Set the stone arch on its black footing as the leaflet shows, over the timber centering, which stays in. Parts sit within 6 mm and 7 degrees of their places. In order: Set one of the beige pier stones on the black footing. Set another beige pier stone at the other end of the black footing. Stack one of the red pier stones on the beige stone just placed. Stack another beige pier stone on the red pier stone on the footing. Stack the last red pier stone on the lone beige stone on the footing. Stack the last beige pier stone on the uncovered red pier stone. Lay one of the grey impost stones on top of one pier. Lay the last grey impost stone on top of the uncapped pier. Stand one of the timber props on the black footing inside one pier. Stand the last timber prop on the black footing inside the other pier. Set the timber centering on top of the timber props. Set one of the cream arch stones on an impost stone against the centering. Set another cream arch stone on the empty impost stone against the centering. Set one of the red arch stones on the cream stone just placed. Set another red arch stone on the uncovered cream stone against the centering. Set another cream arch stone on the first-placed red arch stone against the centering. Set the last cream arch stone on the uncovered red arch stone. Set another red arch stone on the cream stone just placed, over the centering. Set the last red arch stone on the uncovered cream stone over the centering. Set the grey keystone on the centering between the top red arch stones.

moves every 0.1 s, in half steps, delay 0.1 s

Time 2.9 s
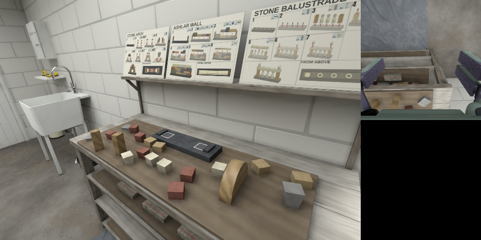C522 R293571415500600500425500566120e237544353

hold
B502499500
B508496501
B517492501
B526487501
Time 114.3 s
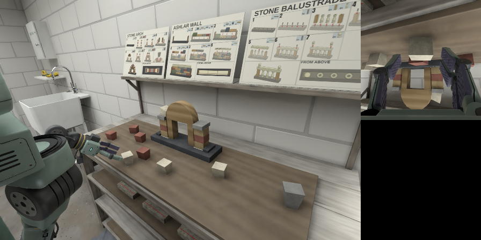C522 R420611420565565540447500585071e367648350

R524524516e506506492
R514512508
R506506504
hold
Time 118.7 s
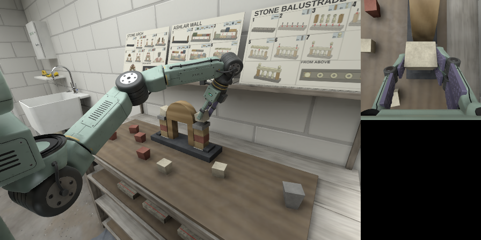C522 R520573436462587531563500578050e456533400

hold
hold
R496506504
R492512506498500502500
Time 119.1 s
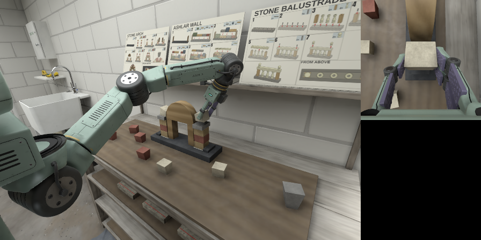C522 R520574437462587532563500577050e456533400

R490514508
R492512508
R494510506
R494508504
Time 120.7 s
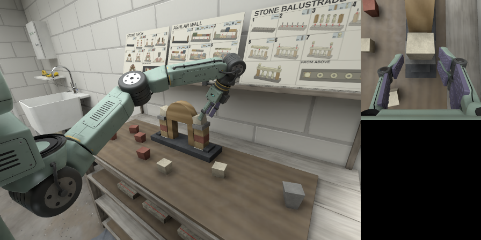C522 R523573435461587531563501577064e459532398

R482456490506478474500
R460466502506476472500
R448476512504476472500e410482530
R444480514504476472500e406492530
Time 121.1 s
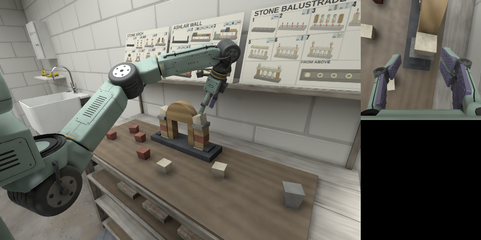C522 R520563432473591530549487586072e450525398

R444486516504476472500e406502530
R442488516504476472500e406514532
R442492516504476474500e410522528
R442496518504476474500e414530526
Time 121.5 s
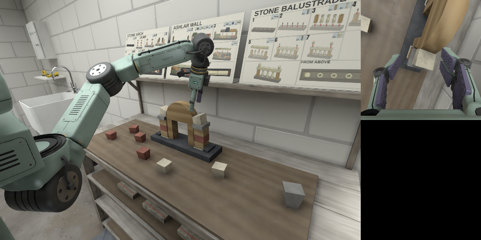C522 R507560436488595530528474592072e428525405

R442496518502476474500e414528518
R442498520502476472500
R440500518504476472500
R440502518504476474500
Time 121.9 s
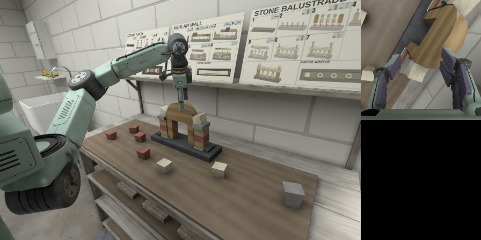C522 R495559440503595532505468595072e409531410

R440504518504476474500
R440506520504476472500e412528488
R440508520502476474500e416530484
R440510518502476474500e418534480
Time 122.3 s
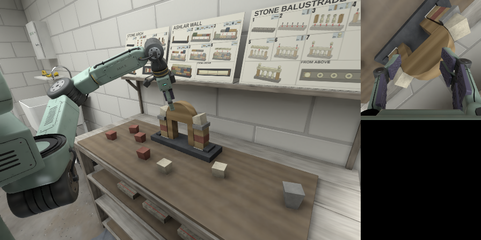C522 R481560444516591537480466592072e388537408

R442514518504476474500
R442516518504476474500
R440520518504476472500
R440522518504474472500
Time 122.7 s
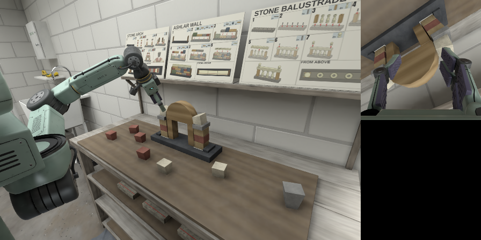C522 R468562448527586544457470585072e371546404

R442526518502474474500e432552464
R444530518502476474500e436552460
R446532516504476474500e442560460
R446536516504474474500
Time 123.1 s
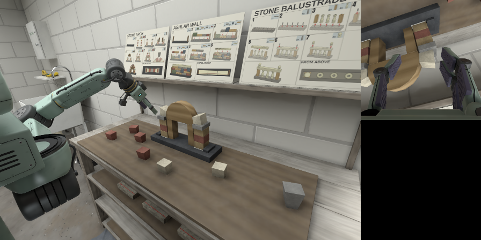C522 R455568452535578552436480574072e355558396

R448540514504474474500
R450544514504474474500
R452546514502476474500
R452550516502476476500e470574452
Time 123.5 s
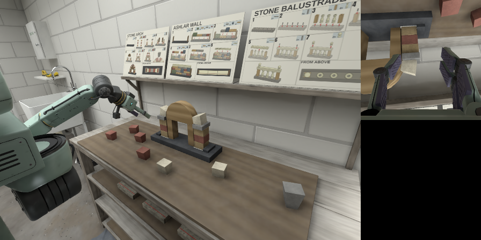C522 R444577456539568562420493559072e345574387

R446566516502484486500e474568446
R440578518500494498500e476566444
R442582518e484562448
R452574516498500504500e488546458
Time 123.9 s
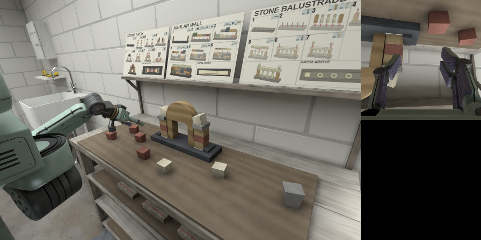C522 R432591460539563567413501549072e339591375

R466552512
R476534508
R490516504
hold
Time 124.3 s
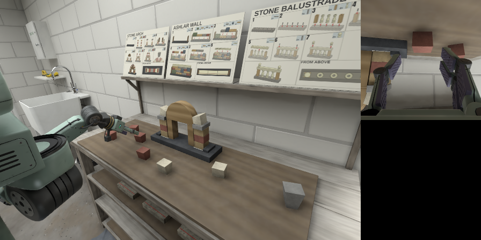C522 R424603462538564566413501549072e337599368

hold
hold
R504508510
R510518520500498502500
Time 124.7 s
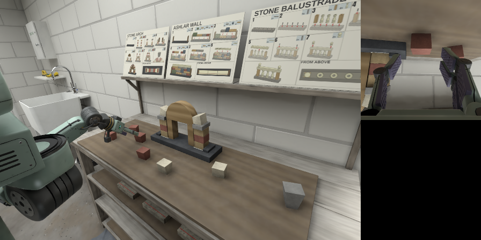C522 R423604463538565566413500549072e337599368

R520534534
R526542544500500500492
R524540544e522512530
R518534534502498500487
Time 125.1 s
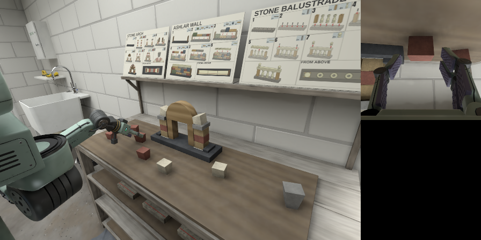C522 R428612471537565566413500549069e341602373

R512520522
R508512514
hold
R500502502
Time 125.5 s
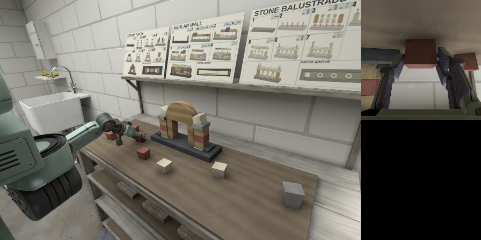C522 R430616476536565567412499548058e344604377

R500500500500500500485
hold
hold
hold
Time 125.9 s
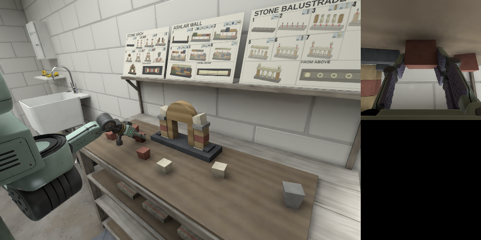C522 R430616476536565567412500548050e344604377

hold
R500500500500500500493
R500498500500500500504
R500488500
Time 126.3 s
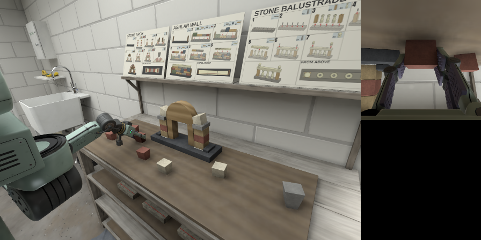C522 R430616476536565567412500548050e344604377

R502476498500502500500
R506460492500506504500
R512448484498512510500
R526444468498520516500e494434522
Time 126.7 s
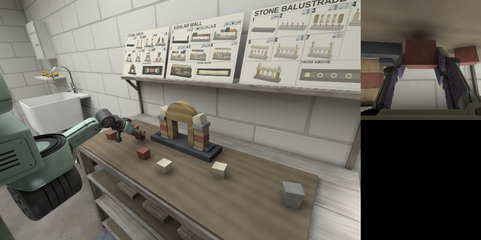C522 R431610474537566566414498551050e343601379

R536446454496528520500
R542446446496530522500
R544448444496530522500
R546452446494530522500
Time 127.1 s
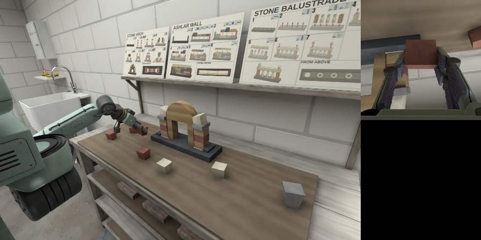C522 R439598464538573556427487567050e343586384

R546454446494532522500e520432532
R546456446496532522500e526432530
R548454446496532522500e530438532
R550454446494530522500e540436536
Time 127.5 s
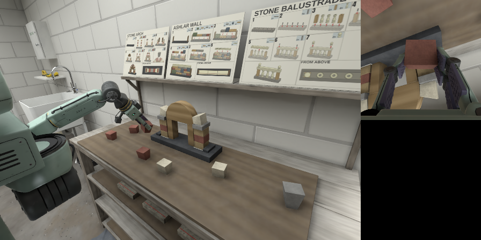C522 R449588452537582544448478583050e348572391

R550456448494530522500e544442536
R552456450496530522500e552440536
R554458452496530522500e556442534
R556458454496530520500e566444534
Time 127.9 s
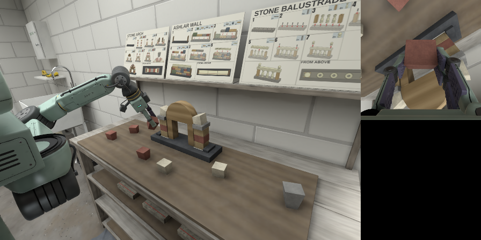C522 R461578440531589533473475593050e358558399

R558458456494530522500e570444532
R562458458496530522500e580442530
R566460462496530522500e586446526
R568464468496530522500e592452524
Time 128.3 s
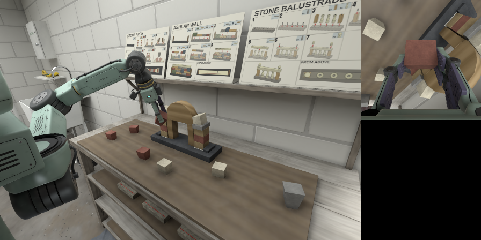C522 R474569430522595524500476597050e374545406

R572466474496530522500e600456520
R576472486496530520500e606462516
R580474496496530520500e612470512
R578482510496530522500e614480508
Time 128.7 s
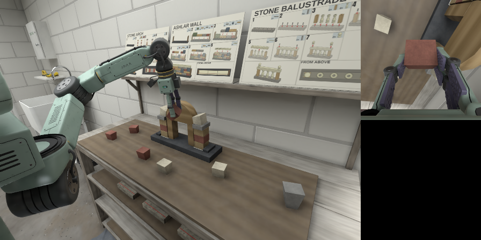C522 R490562426510598516526482595050e396535410

R578490524498530522500e618486502
R574500538498530522500e614496496
R566506546498530520500e610502492
R554510548498526518500e596506488
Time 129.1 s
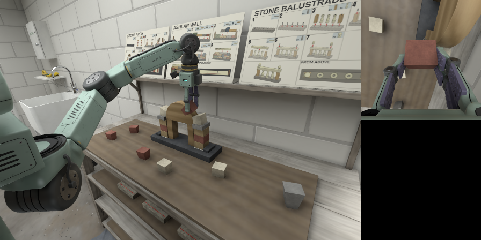C522 R507561432496599511550492586050e423532410

R544512546500524516500e584508486
R530510534500516510500e560508488
R516506522502508506500
R504502512502504502500
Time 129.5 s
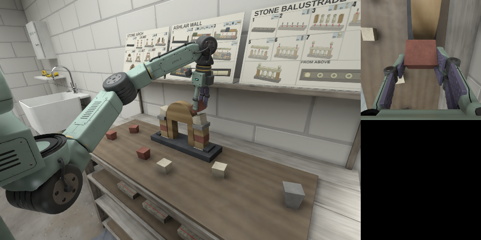C522 R515563439488599511562499578050e442534407

hold
hold
hold
R498506502500500502500
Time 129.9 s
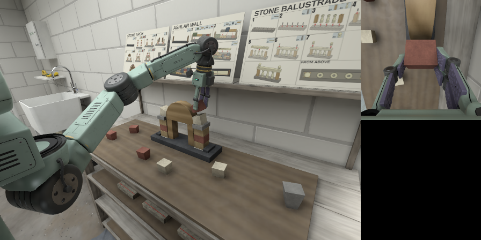C522 R516563441487598512564499577050e443534407

R498512502
R496516504498500502500
R496516504
R496514502
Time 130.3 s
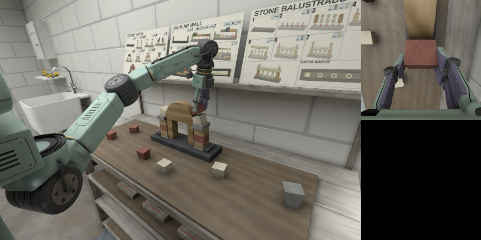C522 R515566441486598511564501577050e443536407

R498510502
R498506502
R498504500500500500513
hold
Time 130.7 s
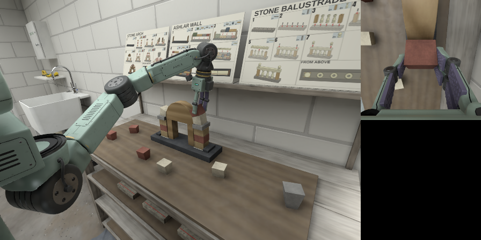C522 R515569442486598511564501577050e442537409

hold
hold
hold
hold
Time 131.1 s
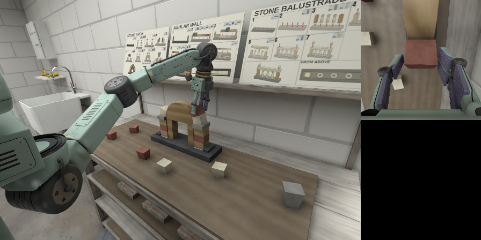C522 R515569442486598511564501577063e442537409

hold
R504492498
R510480492
R520460484e526476478
R524450476500504500509e530464470
R510466460498516500500e502472484
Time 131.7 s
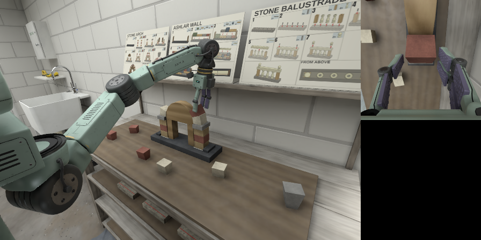C522 R517564440486598511564501577063e445535406

R494492448496528500500
R480514446496534498500
R472526444496536498500
R468532444494538500500e440510522
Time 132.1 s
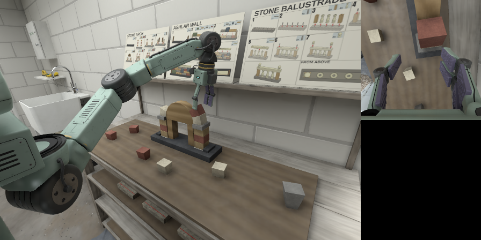C522 R517561430488599511576502565072e440531406

R468532446492538500500e446512518
R468534446492538500500e450518518
R468536446494538500500e454524518
R468536446494538500500e458528518
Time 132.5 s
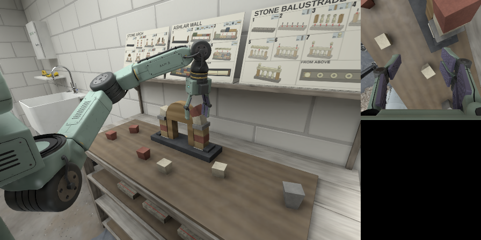C522 R510568418492599511592503540072e428534410

R468536448494536500500e462528516
R468538448492538500500e464528514
R468536448492538500500
R466536448494538500500
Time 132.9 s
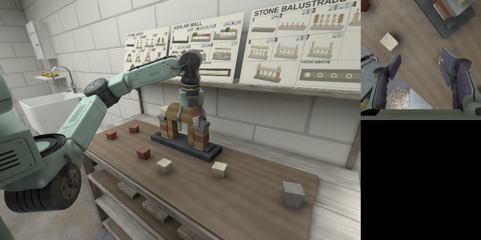C522 R503575408495599510599504516072e420540414

R468536450494536500500e470526510
R468538448494538500500e464506502
R468536448494538500500e464504500
R466536448494538500500e472518504
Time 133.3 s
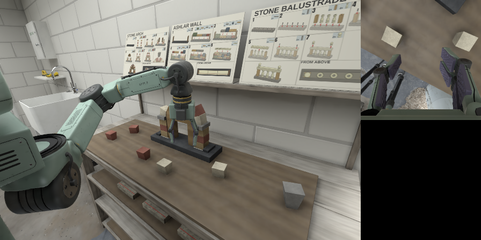C522 R495584395498600506599503483072e412544416

R468536448492536500500e480530508
R470534454494534500500e480534510
R474530458494530500500e486530508
R482522470496522500500e490512502
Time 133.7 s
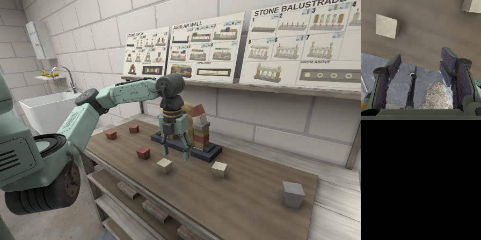C522 R488592384500600503590502456072e407549417

R488514482498514500500e488498498
R494506492498506500500e492496498
R498502496
hold
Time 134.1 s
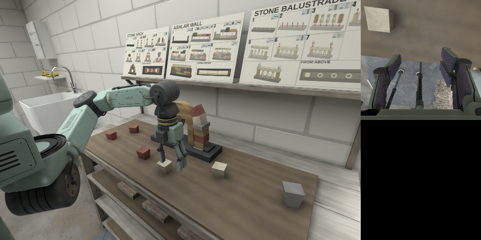C522 R485595379500600501584500446072e405551417

hold
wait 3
R502500502
hold
hold
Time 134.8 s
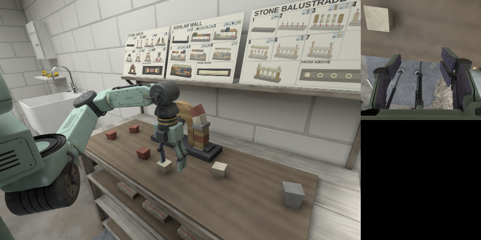C522 R485595379500600501584500446072e405551417

hold
B501502500
B501506500
B502511500
B504516500
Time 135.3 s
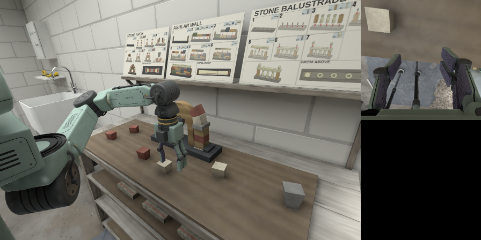C522 R485595380500600501584500446072e405551418

B505522500
B506527500
B507530500
B508534500
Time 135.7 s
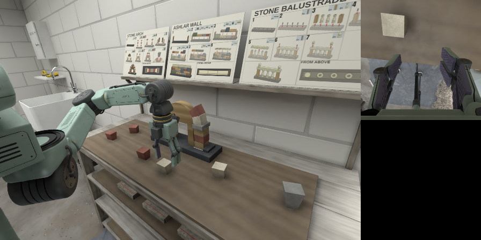C522 R479595387500600501584500446072e399551425

B509537500
B509539500
B509540500
B510542500
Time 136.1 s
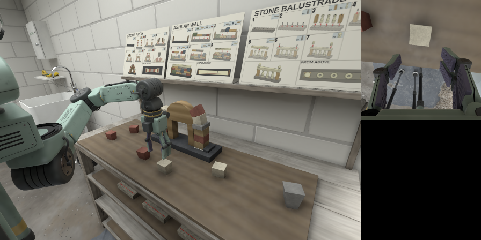C522 R469595400500600501584500446072e389551438

B510542500
B509540500
B509538500
B508535500
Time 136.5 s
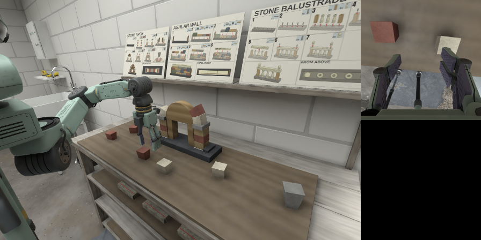C522 R457595415500600500584500446072e377551453

B507532500
B507528500
B506524500
B505519500
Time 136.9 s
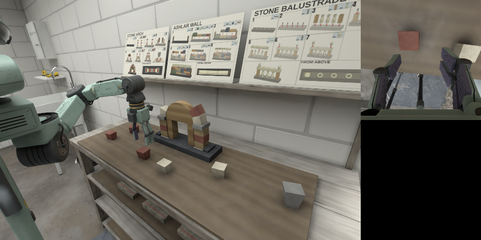C522 R448595427500600501584500446072e368551465

B503514499
B502508500
hold
hold
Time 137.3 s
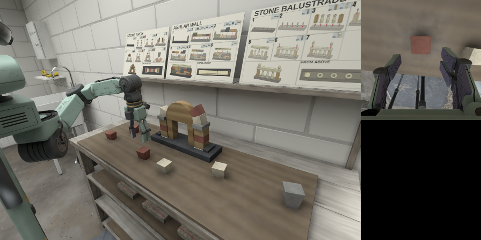C522 R444595432500600500584500446072e364551470

hold
hold
hold
R500508500
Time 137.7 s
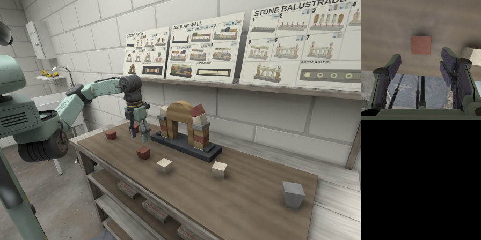C522 R444595432500600501584500446072e364551470

R500520498
R500538498
R500550500
R500542500e496518504
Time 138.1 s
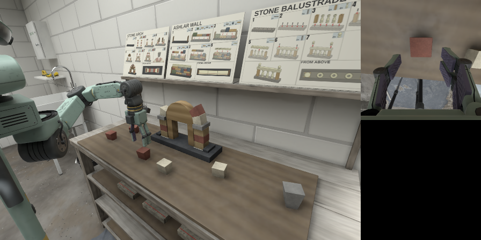C522 R444601432500600501584500446072e364553471

R498526500e494510502
R498512498e498504500
hold
hold
